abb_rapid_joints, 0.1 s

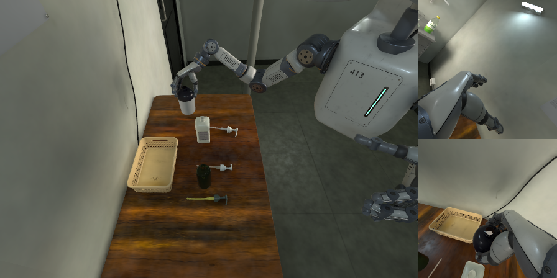R joints -5 37 66 96 53 -87 13, 326 -552 1029, 39 34 -86, 66 -75 1, 67, tips 15 8 124, 21 88 125, 3 91 125, -13 87 122, -27 87 109. L joints 32 16 3 141 34 -78 94, 456 99 1313, 50 -87 -1, -87 -49 -5, 96, tips 15 12 123, 21 -106 124, 4 -106 125, -13 -107 122, -28 -104 102. Torso joints 651. Camera 747 58 1592, -43 -48 -76, -72 69 -3
T_ROB_R: MoveAbsJ [-4.8,37.4,65.6,95.8,52.6,-87.4,13.0], vmax, fine, tool0;
T_ROB_R: g_MoveTo 66.9;
T_ROB_R: Set_thumb [15.1,7.9,124.3];
T_ROB_R: Set_index [20.8,88.1,125.5];
T_ROB_R: Set_middle [3.3,91.5,125.3];
T_ROB_R: Set_ring [-12.9,86.9,121.7];
T_ROB_R: Set_little [-27.5,86.5,109.4];
T_ROB_L: MoveAbsJ [32.5,15.6,3.1,140.7,34.3,-77.9,93.6], vmax, fine, tool0;
T_ROB_L: g_MoveTo 96.0;
T_ROB_L: Set_thumb [15.1,12.0,123.1];
T_ROB_L: Set_index [21.1,-105.6,124.2];
T_ROB_L: Set_middle [4.0,-106.2,125.3];
T_ROB_L: Set_ring [-12.6,-106.9,121.5];
T_ROB_L: Set_little [-28.1,-104.4,102.2];
Set_torso [650.8];

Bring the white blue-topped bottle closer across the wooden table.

T_ROB_R: MoveAbsJ [-5.7,33.5,63.4,104.7,56.1,-91.1,13.6], vmax, fine, tool0;
T_ROB_R: g_MoveTo 52.0;
T_ROB_R: Set_thumb [14.9,30.9,121.6];
T_ROB_R: Set_index [20.2,75.4,125.4];
T_ROB_R: Set_middle [3.8,83.0,124.4];
T_ROB_R: Set_ring [-12.4,84.0,121.6];
T_ROB_L: MoveAbsJ [21.4,15.2,3.6,141.5,36.7,-69.4,87.4], vmax, fine, tool0;
